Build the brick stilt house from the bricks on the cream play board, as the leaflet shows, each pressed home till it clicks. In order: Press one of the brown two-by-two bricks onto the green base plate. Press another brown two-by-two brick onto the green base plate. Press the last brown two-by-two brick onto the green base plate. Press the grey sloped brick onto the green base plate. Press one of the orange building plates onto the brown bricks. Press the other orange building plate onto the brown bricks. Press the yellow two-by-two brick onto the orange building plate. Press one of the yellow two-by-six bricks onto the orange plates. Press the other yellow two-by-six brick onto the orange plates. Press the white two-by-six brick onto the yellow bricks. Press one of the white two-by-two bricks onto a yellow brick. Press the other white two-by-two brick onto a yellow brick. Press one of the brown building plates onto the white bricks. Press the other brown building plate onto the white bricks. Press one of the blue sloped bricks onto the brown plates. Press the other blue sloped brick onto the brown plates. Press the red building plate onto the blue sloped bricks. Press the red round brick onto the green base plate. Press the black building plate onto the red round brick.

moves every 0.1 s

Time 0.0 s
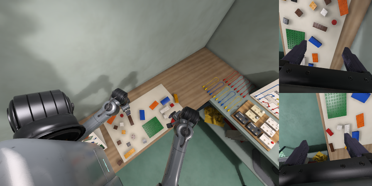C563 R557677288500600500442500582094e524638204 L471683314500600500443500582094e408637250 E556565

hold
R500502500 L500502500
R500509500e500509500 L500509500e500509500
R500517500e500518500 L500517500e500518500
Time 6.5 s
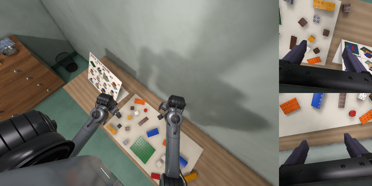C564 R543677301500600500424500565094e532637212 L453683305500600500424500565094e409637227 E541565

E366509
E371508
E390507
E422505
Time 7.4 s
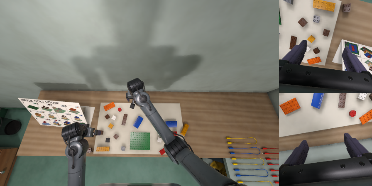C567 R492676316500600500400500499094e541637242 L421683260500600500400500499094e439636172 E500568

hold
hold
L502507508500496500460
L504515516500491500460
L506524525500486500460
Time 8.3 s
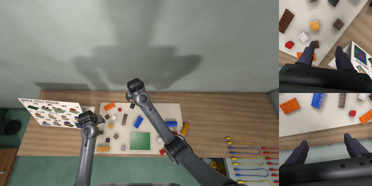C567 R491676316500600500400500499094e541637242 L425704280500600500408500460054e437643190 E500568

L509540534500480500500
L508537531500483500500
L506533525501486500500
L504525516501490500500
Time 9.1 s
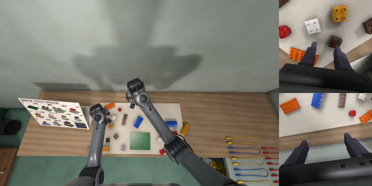C567 R491676316500600500400500499094e541637242 L429723294500600499423500436046e444645210 E500568

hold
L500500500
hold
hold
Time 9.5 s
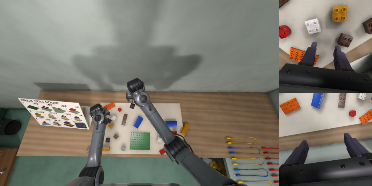C567 R491676316500600500400500499094e541637242 L429723294500600500423500436046e444645210 E500568

L496496493500502500500
L492493485500504500500
L487496477500506500500
L485501473501507500500
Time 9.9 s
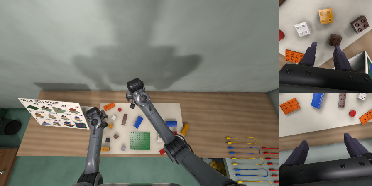C567 R491676316500600500400500499094e541637242 L424721287500600500419500442046e444645204 E500568

L488505478501505501500
L493507487500503501500
L496504496500502500500
hold
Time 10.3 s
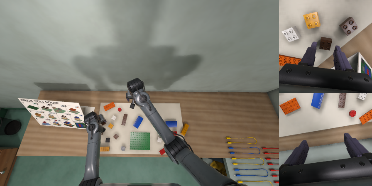C567 R491676316500600500400500499094e541637242 L422723282500600501416500446046e445644199 E500568

L500500500
hold
L500502500
L500509500
L501517500
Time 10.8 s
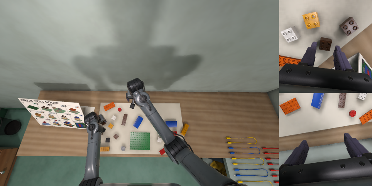C567 R491676316500600500400500499094e541637242 L422724282500600500416500446046e446644199 E500568

L501516500
L500511500500499500460
L500506500500499500460
L500503500500500500460
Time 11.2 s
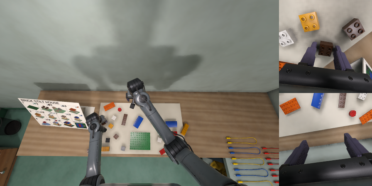C567 R491676316500600500400500499094e541637242 L422731282500600500417500445046e447644201 E500568

hold
hold
L499499500500500500465
hold
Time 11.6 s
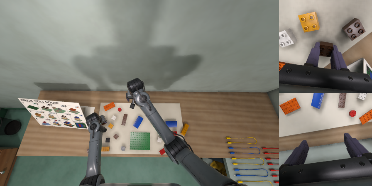C567 R491676316500600500400500499094e541637242 L422731282500600500416500445030e447644201 E500568

L500500500
hold
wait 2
L500489500
L500476500
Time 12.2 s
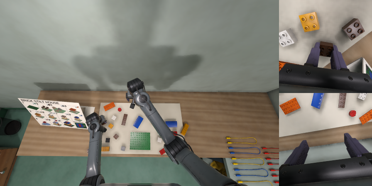C567 R491676316500600500400500499094e541637242 L422729282500600500416500445030e447644201 E500568

L502465499
L508461497500501500500
L527475492500505500500
L548493485499509500500
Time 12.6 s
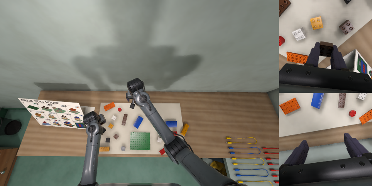C567 R491676316500600500400500499094e541637242 L427715280499600501415500448030e442643193 E500568

L558503482499511500500
L557504483500511499500
L556503484500511499500
L558504483500511500500
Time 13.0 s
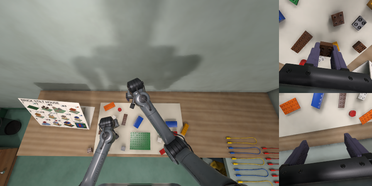C567 R491676316500600500400500499094e541637242 L453716273499600500407500463030e435642188 E500568

L557505483500511500500
L557505483500511499500
L557505484500511499500
L557505483499511499500
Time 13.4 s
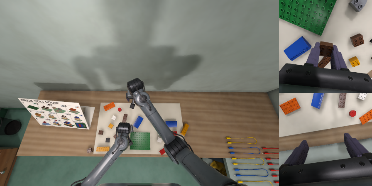C567 R491676316500600500400500499094e541637242 L478718266499600501402499479030e432643193 E500568

L557506483499511499500
L556507484500510500500
L550508486500509500500
L542508488500508499500
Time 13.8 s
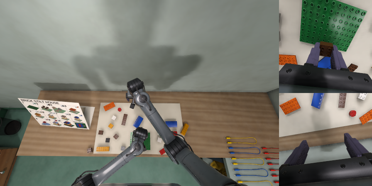C567 R491676316500600500400500499094e541637242 L500721260499600500400499493030e440645202 E500568

L530508490500506499500
L518508494500504500500
L508507498
L502505500
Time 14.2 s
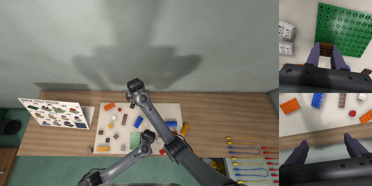C567 R491676316500600500400500499094e541637242 L511725256499600500400499501030e446644203 E500568

hold
hold
hold
L500505500
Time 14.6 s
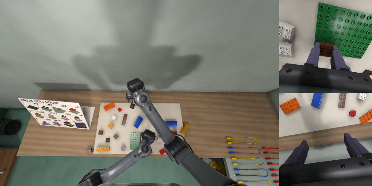C567 R491676316500600500400500499094e541637242 L511725256499600500400499501030e446644203 E500568

L501509499
L501508499
L500507500
L499509500
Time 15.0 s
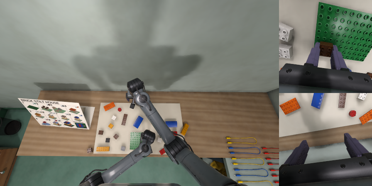C567 R491676316500600500400500499094e541637242 L512728256499600500400499501030e448644203 E500568

L499512500
L499511500
hold
hold
L500505500
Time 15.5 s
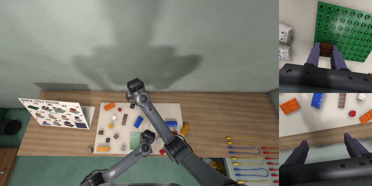C567 R491677316500600500400500499094e541637242 L512730256499600500400499501030e449644203 E500568

L500502500500500500510
L500501500500500500508
hold
hold
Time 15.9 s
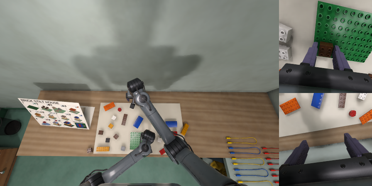C567 R491676316500600500400500499094e541637242 L512730256499600500400499501040e449644203 E500568

hold
hold
hold
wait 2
R508505498500506500467
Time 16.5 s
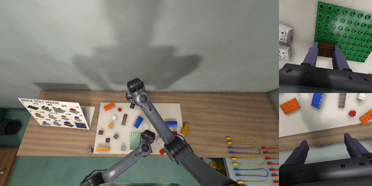C567 R492676316500600500400500500094e541637242 L512730256499600500400499501038e449644203 E500568

R518510496500512500500
R527517493500519500500
R533523492500524500500 L500498500
R538526490500527500500 L500488500
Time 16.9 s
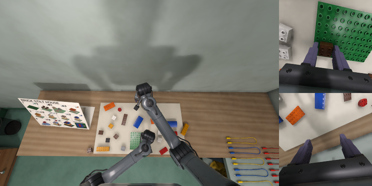C567 R504685314500600500405500531066e548640237 L511729256499600500400499501038e449644203 E500568

R541528490500528500500 L498476501
R541529490500529500500 L487465502
R540529491500529500500 L473460503500501500507
R539529491500529499500 L455468503
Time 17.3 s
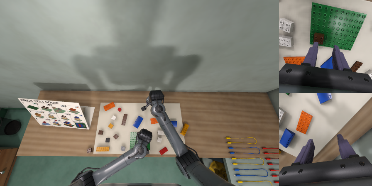C567 R523698310500600500428500569061e556643227 L503713257500600501400500502038e437645204 E500568

R540530490500528499500 L442480504500501500500
R539531489500528500500 L435490504499502501500
R538532489500528500500 L434497505
R535530492500525499500 L434503507500501500500
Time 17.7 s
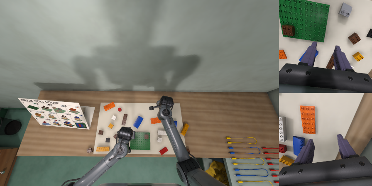C567 R538710306499600500459500591061e556644219 L479709259500600500400500504045e422642193 E500568

R530526494500520499500 L434507506501502500500
R520520495500514500500 L434510505
R511515497500508500500 L434512506500501501500
R504508500 L434514507500502501500
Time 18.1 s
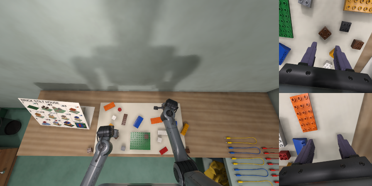C567 R548720303500600499481500598061e552644218 L446714261500600500400500506045e432638176 E500568

L436516506
L443518504500501500500
L452518503500501500500
L467516502
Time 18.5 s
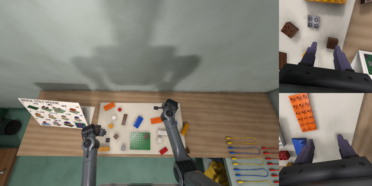C567 R548720304500600500481500598061e552644218 L423721262501600500400501508045e447639179 E500568

L481512502
L492507501
hold
hold
hold
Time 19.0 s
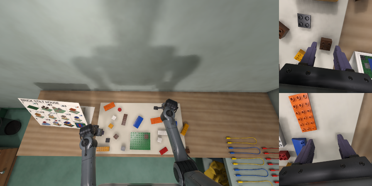C567 R548720304500600500481500598061e552644218 L420724263500600500400500508045e448639182 E500568

L500509500
L500517500e503502507
L500516501
L501511501500501500460
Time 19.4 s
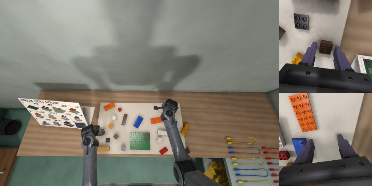C567 R548720304500600500481500598061e552644218 L420729263500600500400500508045e449640184 E500568

R500500500500501500500 L499506500500501500460
L499503500500500500460
L500501500
hold
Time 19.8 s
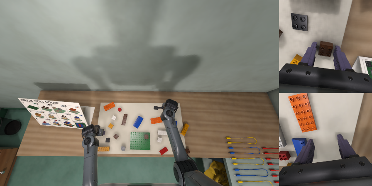C567 R548720304500600500482500598061e552644218 L419731263500600500400500509045e449640185 E500568

hold
hold
L500500500500500500464
hold
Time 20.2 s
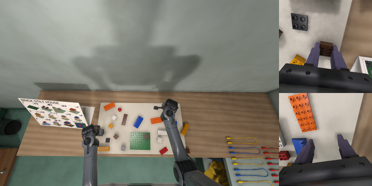C567 R548720304500600500482500598061e552644218 L419731263500600500400500509030e449640185 E500568

hold
L500489500
L500477500
L501465499
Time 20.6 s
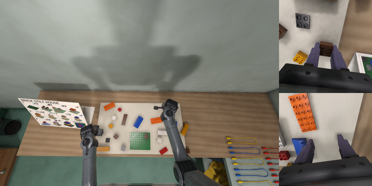C567 R548720304500600500482500598061e552644218 L419724263500600500400500509030e449640183 E500568

L506460499
L526475498500499500500
L547494497
L557503494500499500500
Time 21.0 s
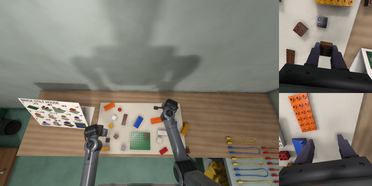C567 R548720304500600500482500598061e552644218 L434715262500600500400500508030e443637175 E500568

L558504494500498499500
L558504495500498499500
L558505495
L556506494500499500500
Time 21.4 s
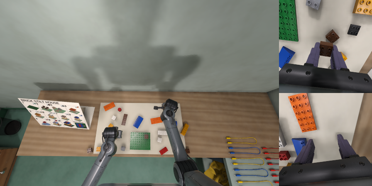C567 R548720304500600500482500598061e552644218 L459717259500600500400500505030e431638177 E500568

L557506494500498500500
L557506495500498499500
L556507495
L551508495499499499500
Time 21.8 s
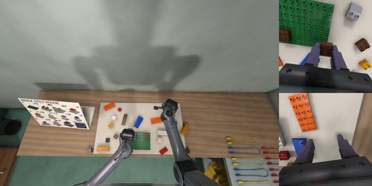C567 R548720304500600500482500598061e552644218 L484720257500600500400500503030e431642189 E500568

L542509496500499500500
L530509498500499500500
L518509498
L508507499
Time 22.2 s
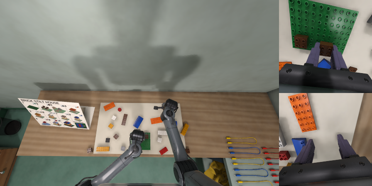C567 R548720304500600500482500598061e552644218 L496725256500600500400500501030e439644195 E500568

L501505500
hold
L500500500
hold
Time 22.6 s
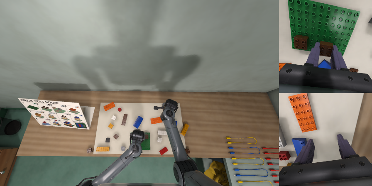C567 R548720304500600500482500598061e552644218 L496725256500600500400500501030e440644195 E500568

hold
L500504500
L500508499
L500508499
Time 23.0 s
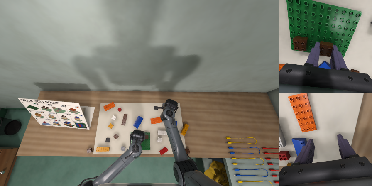C567 R548720304500600500482500598061e552644218 L496728256500600500400500502030e441643194 E500568

L500507500
L499509501
L500511500
L500509500
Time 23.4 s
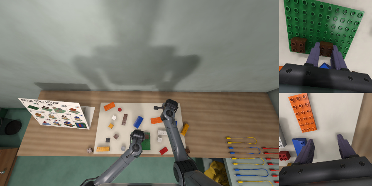C567 R548720304500600500482500598061e552644218 L496730256500600500400500501030e443643194 E500568

hold
hold
L500505500
L500502500500500500510
L500501500500500500508
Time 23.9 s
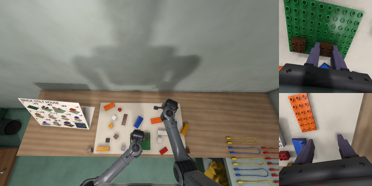C567 R548720304500600500482500598061e552644218 L496729256500600500400500501030e442643194 E500568

hold
hold
hold
hold
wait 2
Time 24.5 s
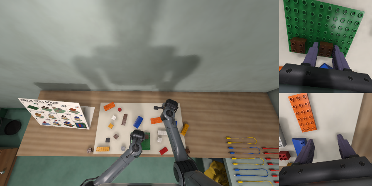C567 R548720304500600500482500598061e552644218 L496730256500600500400500501038e443643194 E500568

L500488500
L498475500500501500500
L489465500500504500500
L478463500500509500507
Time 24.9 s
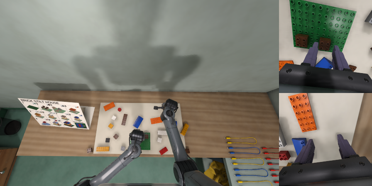C567 R548720304500600500482500598061e552644218 L495722256500600500400500503038e435644195 E500568

L460476500500517500500
L445492500499524500500
L439505499499526500500
L440512499500526500500
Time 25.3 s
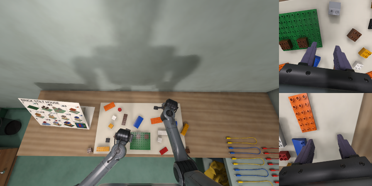C567 R548720304500600500482500598061e552644218 L472714256501600499406501535045e424640184 E500568

L447516500501523501500
L455518500501519501500
L469517500500513500500e514496488
L483514499500507500500e511499495
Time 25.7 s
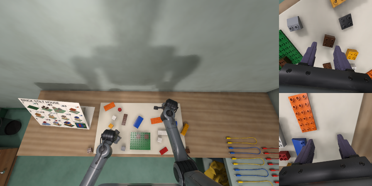C567 R548720304500600500482500598061e552644218 L453722256500600500421501561045e430637174 E500568

L493508500
hold
hold
hold
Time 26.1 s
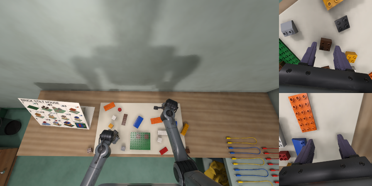C567 R548720304500600500482500598061e552644218 L451724255500600500422500563045e431636173 E500568

hold
hold
L500508500500501500500
L500516500
L501516500
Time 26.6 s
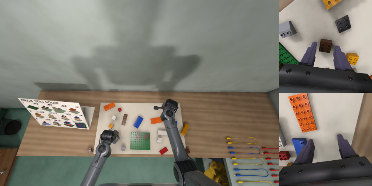C567 R548720304500600500482500598061e552644218 L451727255500600500423500563045e431637175 E500568

L501511501500500500460
L500506500500500500460
L499503500500500500460
hold
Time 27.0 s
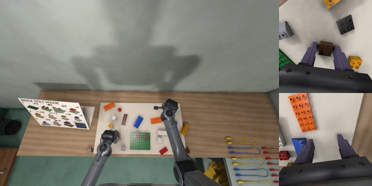C567 R548720304500600500482500598061e552644218 L451731256500600500423500563039e432638176 E500568

L500500500500500500461
hold
L500500500
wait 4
L500489500
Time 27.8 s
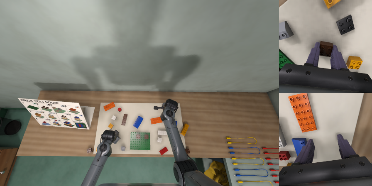C567 R548720304500600500482500598061e552644218 L451730256500600500423500563030e432638176 E500568

L500476500
L501465499500501500500
L506461498500503500500
L524475492500513500500
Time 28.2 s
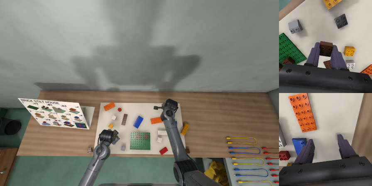C567 R548720304500600500482500598061e552644218 L452717255500600500424500565030e427636172 E500568

L542495486500524500500
L549505483500529500500
L550507482499530500500
L551509482499529499500
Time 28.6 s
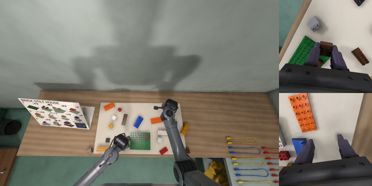C567 R548720304500600500482500598061e552644218 L475717248499600500461500592030e414638183 E500568

L550511482500529499500
L545512483500526500500
L537512487500522500500
L527511491499516499500
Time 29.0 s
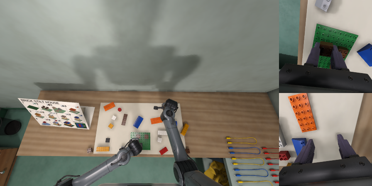C567 R548720304500600500482500598061e552644218 L491721242499600501493499600030e417642197 E500568

L515511494499509499500
L506508497
L502505499500501500500
L501503500
